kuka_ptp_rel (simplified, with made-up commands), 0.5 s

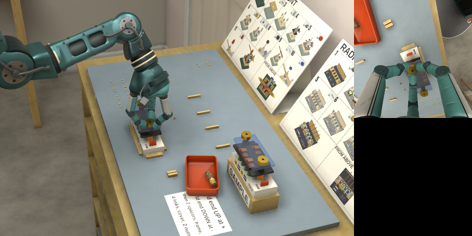R joints 14 22 79 -35 -83 -117, 505 -171 939, -1 1 -100, -20 98 1, 18, tips 0 -18 152, 14 8 151, -15 9 151. Torso joints 824. Base. Camera -174 -954 1737, 56 57 -61, 72 -69 2

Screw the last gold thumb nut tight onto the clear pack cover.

PTP_REL {A1 0.75, A2 13.78, A3 -24.30, A4 1.53, A5 -25.35, A6 49.78}
GRIP(3.6)
